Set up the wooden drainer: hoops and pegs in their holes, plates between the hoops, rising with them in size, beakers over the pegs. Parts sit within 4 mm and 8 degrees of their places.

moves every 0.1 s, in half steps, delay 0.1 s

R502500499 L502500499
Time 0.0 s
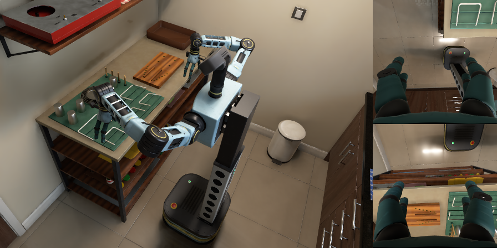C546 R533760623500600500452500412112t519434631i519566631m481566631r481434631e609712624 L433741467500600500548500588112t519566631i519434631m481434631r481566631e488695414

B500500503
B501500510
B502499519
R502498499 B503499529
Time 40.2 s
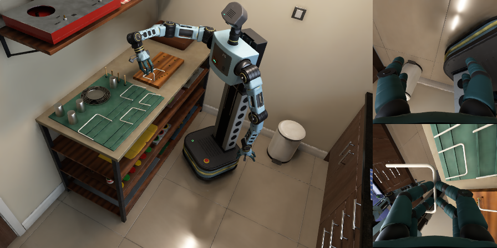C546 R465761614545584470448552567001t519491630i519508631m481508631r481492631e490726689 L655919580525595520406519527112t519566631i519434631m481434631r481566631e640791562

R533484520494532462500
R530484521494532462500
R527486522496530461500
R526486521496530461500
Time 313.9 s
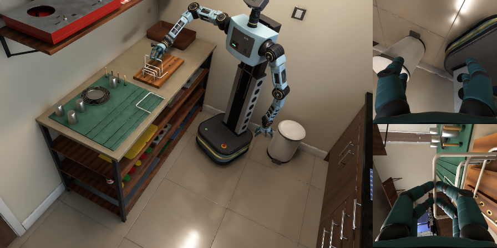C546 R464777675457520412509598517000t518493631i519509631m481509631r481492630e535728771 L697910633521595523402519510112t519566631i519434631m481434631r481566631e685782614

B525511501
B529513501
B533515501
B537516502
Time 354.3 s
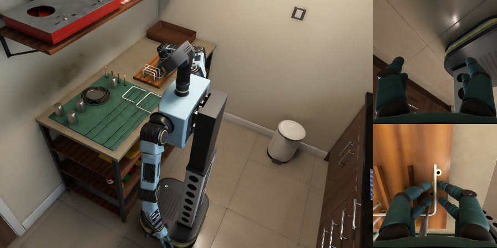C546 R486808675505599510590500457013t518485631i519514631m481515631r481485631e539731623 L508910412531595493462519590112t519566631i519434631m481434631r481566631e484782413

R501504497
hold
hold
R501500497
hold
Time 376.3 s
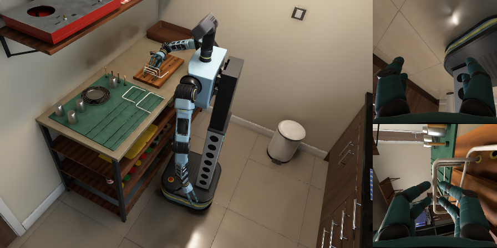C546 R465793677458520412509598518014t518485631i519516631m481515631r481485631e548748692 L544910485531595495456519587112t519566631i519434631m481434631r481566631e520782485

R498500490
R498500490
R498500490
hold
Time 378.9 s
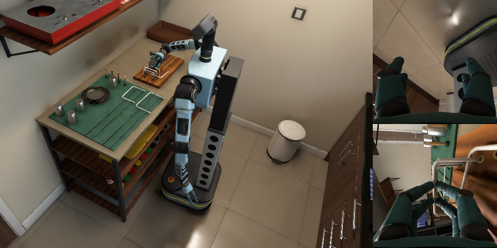C546 R464794675458520412509598518000t518492630i519508631m481508631r481492630e548749692 L544910486531595495456519587112t519566631i519434631m481434631r481566631e520782485

Rt500510496r500516492
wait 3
R502496499
R502494499
R502490499
R501486497
R501484497
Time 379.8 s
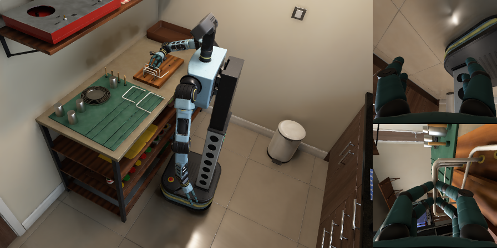C546 R464793676458520412509598518000t518492630i519508631m481508631r481492630e549748692 L544910486531595495456519587112t519566631i519434631m481434631r481566631e520782485

R501484497
R502484499
R501484497
R501482497
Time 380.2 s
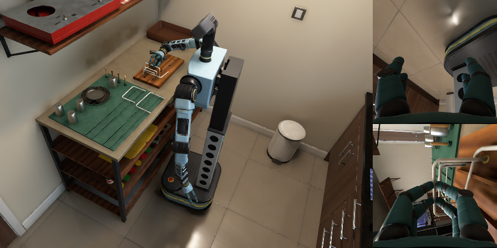C546 R464790675458520412509598518000t518492630i519508631m481508631r481492630e550747693 L544910486531595495456519587112t519566631i519434631m481434631r481566631e520782485

R501484497
R502488499
hold
hold
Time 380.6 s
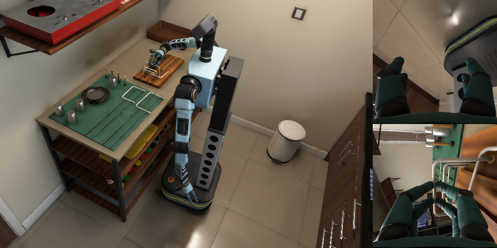C546 R464788675458520412509598518000t518492630i519508631m481508631r481492630e550746693 L544910486531595495456519587112t519566631i519434631m481434631r481566631e520782485

hold
R502486499
R503474501
R504462505
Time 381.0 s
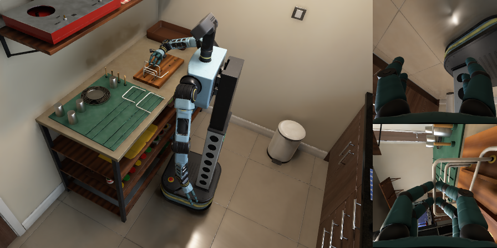C546 R464786676458520412509598518000t518492630i519508631m481508631r481492630e551745694 L544910486531595495456519587112t519566631i519434631m481434631r481566631e520782485

R507458506
R507466506
hold
hold
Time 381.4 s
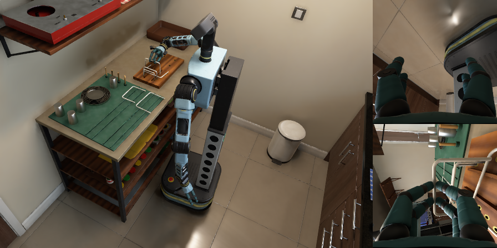C546 R465781677458520412509598518000t518492630i519508631m481508631r481492630e553743695 L544910486531595495456519587112t519566631i519434631m481434631r481566631e520782485

hold
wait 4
R501470497
R501440497
R501410497
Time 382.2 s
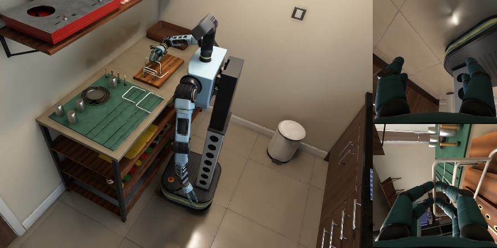C546 R465779677458520412509598518000t518492630i519508631m481508631r481492630e554741695 L544910486531595495456519587112t519566631i519434631m481434631r481566631e520782485

R501392497
R502382499
R502384499
R504402498
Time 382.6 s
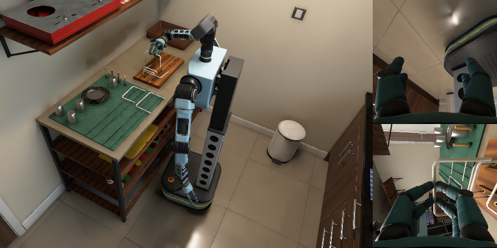C546 R465762677457520412509598518000t518492630i519508631m481508631r481492630e558735697 L544910486531595495456519587112t519566631i519434631m481434631r481566631e520782485

R501426497
R501456497
hold
hold
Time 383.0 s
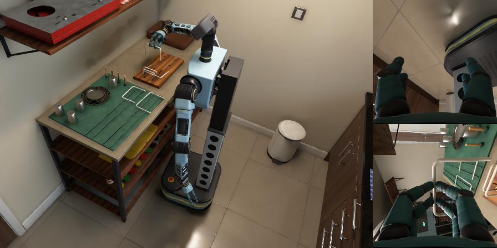C546 R465750677458520412509598518000t518492630i519508631m481508631r481492630e559733697 L544910486531595495456519587112t519566631i519434631m481434631r481566631e520782485

hold
hold
B500501500
B501507500
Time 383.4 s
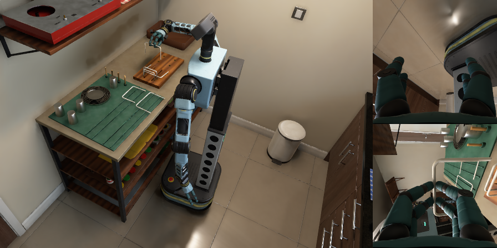C546 R465750677458520412509598518000t518492630i519508631m481508631r481492630e559732697 L544910485531595495456519587112t519566631i519434631m481434631r481566631e520782485

B503519500
B504533500
B505544500
B507553500
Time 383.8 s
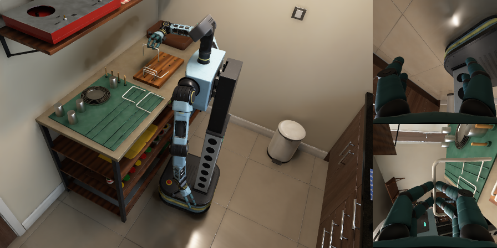C546 R458750662458520412509598518000t518492630i519508631m481508631r481492630e553732686 L537910471531595495456519587112t519566631i519434631m481434631r481566631e515782473

B508559500
B508561500
B507559500
B507554500
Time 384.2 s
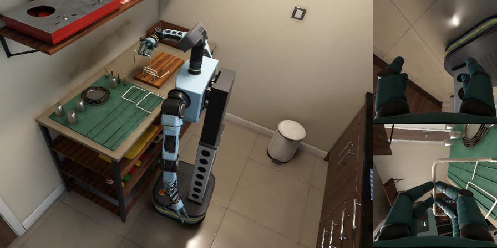C546 R446750638458520412509598518000t518492630i519508631m481508631r481492630e542733662 L525910447531595495456519588112t519566631i519434631m481434631r481566631e503782450

R504498500 B506546501
B505536501
B503523500
B501510499
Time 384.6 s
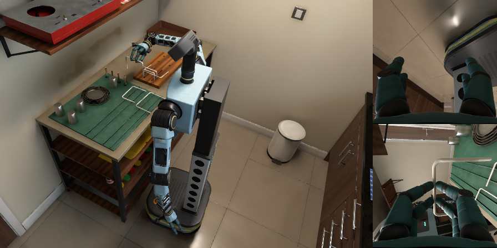C546 R439750625458520412509598518000t518492630i519508631m481508631r481492630e534732647 L519911435532595495456519588112t519566631i519434631m481434631r481566631e496782435

hold
hold
hold
hold
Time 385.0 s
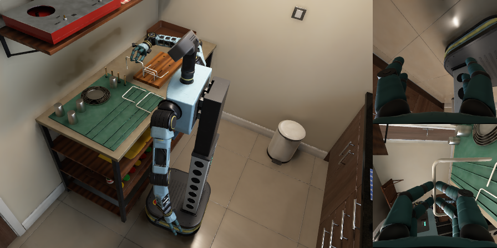C546 R440750627458519412509598517000t518492630i519508631m481508631r481492630e534732647 L519910436531595495456519587112t519566631i519434631m481434631r481566631e496782435

hold
hold
hold
hold
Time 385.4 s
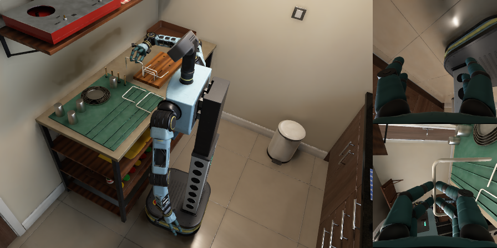C546 R440750626458520412509598518000t518492630i519508631m481508631r481492630e534732647 L519910435531595495456519587112t519566631i519434631m481434631r481566631e495782435

R496508491503508492500
R491516482508514482500
R485526474510522472500
R482530471512526467500
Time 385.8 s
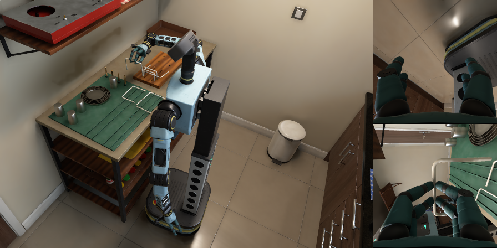C546 R438753624453528416521596520000t518492630i519508631m481508631r481492630e536731647 L519910435531595495456519587112t519566631i519434631m481434631r481566631e495782435

R481534469512530465500
R480534467513530464500
R478534468513530464500
R478534468513530462500
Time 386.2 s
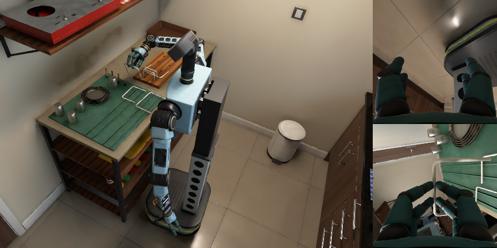C546 R434759620448542426541589521000t518492630i519508631m481508631r481492630e538730647 L519910435531595495456519587112t519566631i519434631m481434631r481566631e495782435

R477534466513530462500
R477536466515530463500
R477536466515532463500
R476534469513532464500
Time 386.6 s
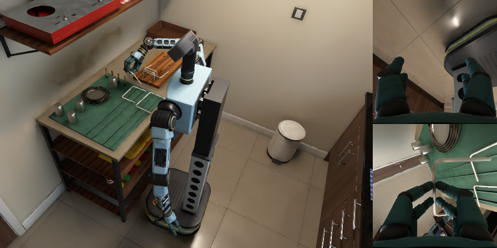C546 R430767614447560440565574518000t518492630i519508631m481508631r481492630e536730647 L519910435531595495456519587112t519566631i519434631m481434631r481566631e495782435

R476534467513532462500
R476534467513530462500
R476534467514530462500
R476536467515530463500
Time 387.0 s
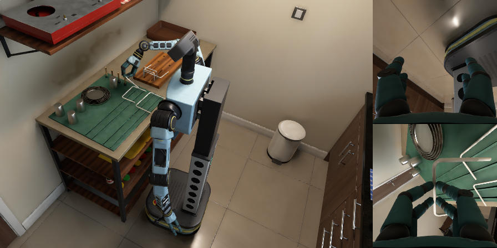C546 R426772610452573452580559511000t518492630i519508631m481508631r481492630e528731647 L519910435531595495456519587112t519566631i519434631m481434631r481566631e495782435

R476536469515532463500
R476536469513532464500
R476536467513532462500
R476536467513530462500
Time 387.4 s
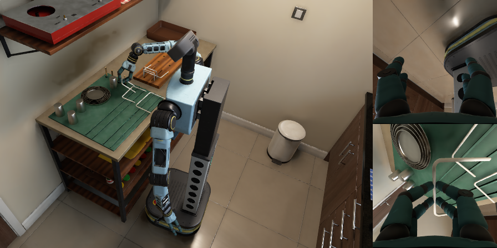C546 R421780604464587466593538498000t518492630i519508631m481508631r481492630e516732645 L519910435531595495456519587112t519566631i519434631m481434631r481566631e495782435

R476536467515530463500
R476536467515530463500
R477536466515530463500
R476536467515530463500
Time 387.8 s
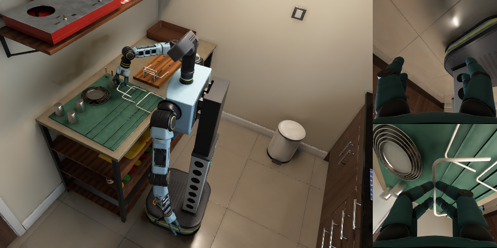C546 R417785600477595477597520486000t518492630i519508631m481508631r481492630e502733639 L519910435531595495456519588112t519566631i519434631m481434631r481566631e495782435

R476536469514530462500
R476536467513530464500
R476538467513530464500
R476538469513530464500
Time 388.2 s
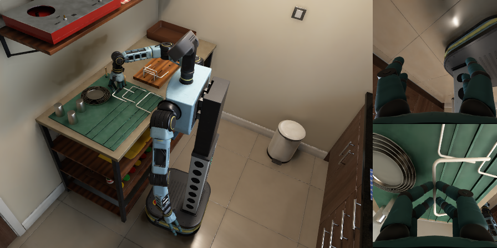C546 R413793594498599488595498468000t518492630i519508631m481508631r481492630e488733629 L519910435531595495456519588112t519566631i519434631m481434631r481566631e495782435

R477540471514528466500
R479544474511524469500
R486556482509518479500
R494564490
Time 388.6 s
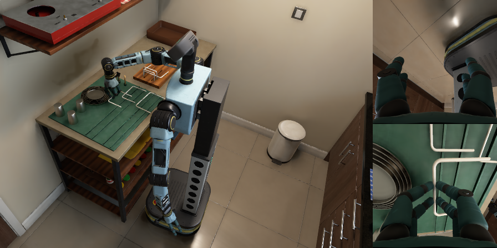C546 R410800591512599492589486456000t518492630i519508631m481508631r481492630e476735615 L519910435531595495456519588112t519566631i519434631m481434631r481566631e496782435

R501562497
R503552501
R503532501
hold
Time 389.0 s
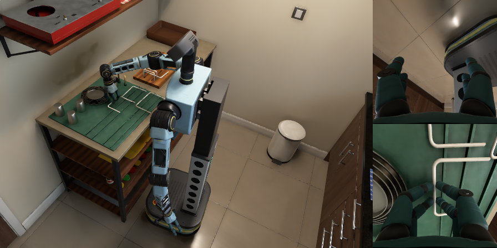C546 R409809590514599493588485454000t518492630i519508631m481508631r481492630e475739611 L519910435531595495456519588112t519566631i519434631m481434631r481566631e496782435

hold
hold
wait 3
R503498503
hold
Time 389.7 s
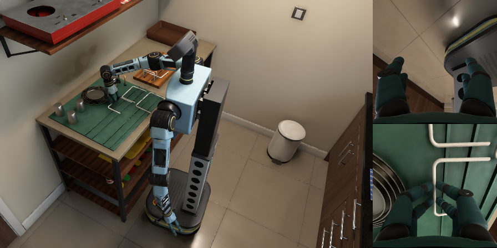C546 R409810591513599493588485454000t518492630i519508631m481508631r481492630e475739611 L519910435531595495456519588112t519566631i519434631m481434631r481566631e496782435

hold
hold
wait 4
R502508499
R502514499
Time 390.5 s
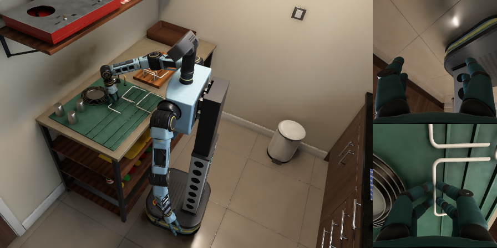C546 R410810591513599493588485454000t518492630i519508631m481508631r481492630e475739611 L519910435531595495456519588112t519566631i519434631m481434631r481566631e496782435

R503518501
R503516501
R503514501
hold
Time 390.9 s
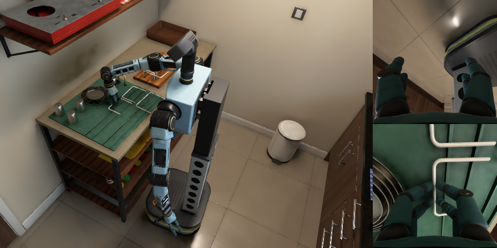C546 R409813591513599493588485454000t518492630i519508631m481508631r481492630e475741610 L519910435531595495456519588112t519566631i519434631m481434631r481566631e496782435

R503504501
hold
hold
hold
Rt500505498i500492497m500491496r500508497
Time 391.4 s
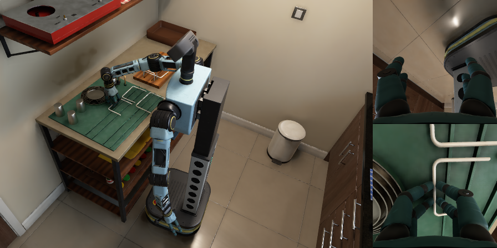C546 R410814591513599493588485454000t518492630i519508631m481508631r481492630e475741610 L519910435531595495456519588112t519566631i519434631m481434631r481566631e496782435

Rt500499500i500499500m500499500r500499500
Rt500498500i500502500m500502500r500498500
Rt500496500i500504500m500504500r500496500
R502500499
hold
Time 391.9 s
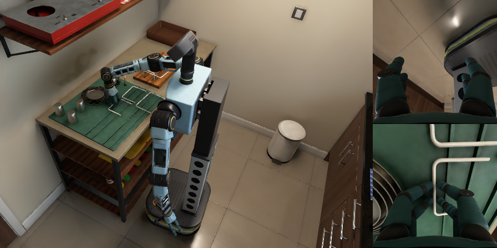C546 R410814591513599493588485454007t518488631i519512631m481511631r481488631e475741610 L519910435531595495456519588112t519566631i519434631m481434631r481566631e496782435

Rt500498500i500502500m500503500r500498500
hold
R503498501
Ri500501500r500499500
R504486505
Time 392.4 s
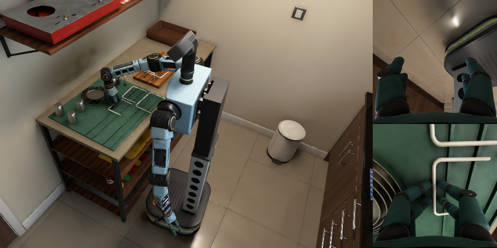C546 R409814591513599493588485454012t518486631i519514631m481514631r481486631e475741610 L519910435531595495456519588112t519566631i519434631m481434631r481566631e496782435

R507462508
R521442526503500503500
R541434552509500507500
R561436579513500512500
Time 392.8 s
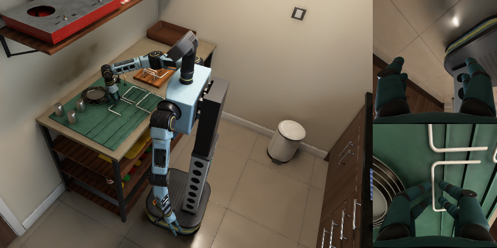C546 R412806594512599495588488454013t518486631i519515631m481515631r481485631e478738617 L519910435531595495456519588112t519566631i519434631m481434631r481566631e496782435

R574440597516500513500t500499500e583458608
R581444607516498513500
R584448610518498512500
R586450610519498514500
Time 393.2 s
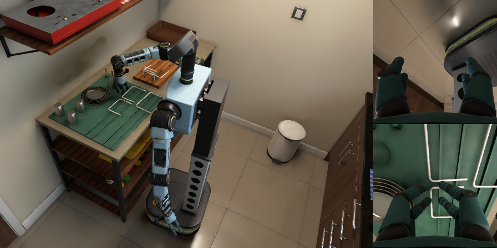C546 R424797611503600505589499454013t518485631i519515631m481515631r481485631e493731634 L519910435531595495456519587112t519566631i519434631m481434631r481566631e496782435

R584448610519500514500
R584450610519500514500
R584450610516500513500
R588458609515500509500
